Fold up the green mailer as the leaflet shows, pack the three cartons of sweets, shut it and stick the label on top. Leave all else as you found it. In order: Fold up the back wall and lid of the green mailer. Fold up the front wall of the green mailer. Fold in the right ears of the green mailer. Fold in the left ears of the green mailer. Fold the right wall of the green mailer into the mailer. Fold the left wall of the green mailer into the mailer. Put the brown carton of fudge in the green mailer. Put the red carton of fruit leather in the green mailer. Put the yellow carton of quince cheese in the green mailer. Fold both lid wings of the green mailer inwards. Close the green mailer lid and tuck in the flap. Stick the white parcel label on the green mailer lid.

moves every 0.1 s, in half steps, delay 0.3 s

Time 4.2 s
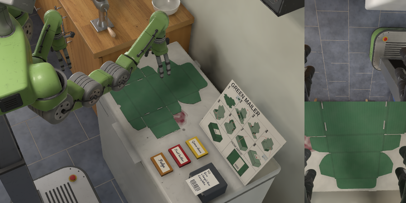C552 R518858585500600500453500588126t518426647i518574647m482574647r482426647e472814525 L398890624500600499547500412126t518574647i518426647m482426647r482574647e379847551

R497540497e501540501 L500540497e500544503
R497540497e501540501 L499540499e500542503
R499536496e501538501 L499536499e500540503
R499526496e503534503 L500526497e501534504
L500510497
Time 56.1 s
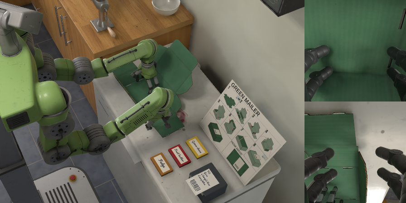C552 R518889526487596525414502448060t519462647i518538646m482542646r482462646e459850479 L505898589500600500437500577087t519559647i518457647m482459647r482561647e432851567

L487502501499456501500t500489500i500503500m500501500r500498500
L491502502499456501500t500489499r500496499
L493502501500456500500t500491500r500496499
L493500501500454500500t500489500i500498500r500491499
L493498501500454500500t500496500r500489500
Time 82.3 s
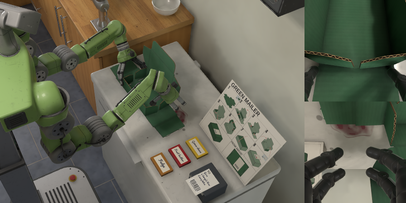C552 R539875541538588529445497584033t519475646i518524646m482525647r482475647e456850483 L491898601535573441415498448126t517579644i518423644m482433647r482561645e414848585

R505550449515466557500
R505540455513468556500
R504528461512470551500
R504522469512472546500e605448499 Le492512491
R504522478510478537500
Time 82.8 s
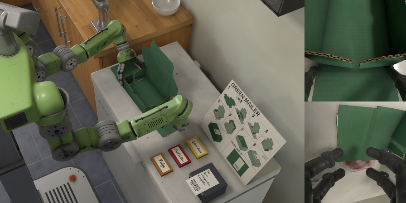C552 R537889525485589542435459564033t519475646i518524646m482525647r482475647e476840478 L491898601535573441415498448126t518578645i518423644m482432647r482560645e414848585

R502520485506484527500
R502508493501492513500e535490503 Le492512491
R501502499e507504502
R500500503499500499500e499504501 Lt501497501
R500500503 Lt501495502
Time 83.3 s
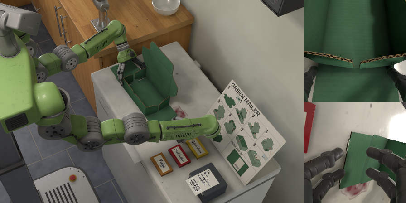C552 R537894518446573543443431545033t519475646i518524646m482525647r482475647e497829478 L491898601535573441415498448126t518578645i518423645m482432647r482560645e414848585

R500506503 Lt501493503
R498512507 Lt501491505r500499501
R497518511 Lt501490505
R497520511
R495518513
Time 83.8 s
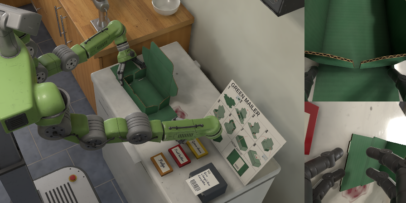C552 R537895519447573542443432545033t519475646i518524646m482525647r482475647e497831478 L491898601535573441415499448126t518579644i518423645m482432647r482561645e414847585

R491512517
R486510521
R485508522500500500500t500497501r500497501
R485510522t500497501
R485510519t500497501
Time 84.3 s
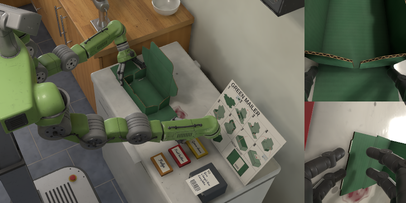C552 R536898522447574542442433546030t519478646i518524646m482525647r482478646e496833480 L491898601535573441415498448126t518579645i518423645m482432647r482560645e414847585

R488508517
R488500517r500501502
R488492517r500502502
R488486517t499500500r500505501
R488480517t500501500r500509500
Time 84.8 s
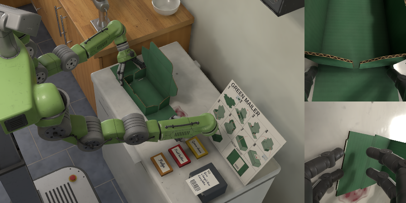C552 R535897523449575542442434547033t519475647i518524646m482525647r482472646e494834480 L491898601535573441415498448126t518579645i518423644m482432647r482560645e414847585

R488476517r500514499e494494505
R488476519r500519497e494498505
R485476522r500523496e493498507 Le493520490
R482474525r500527495e494494508
R480478529r500529494e493496510
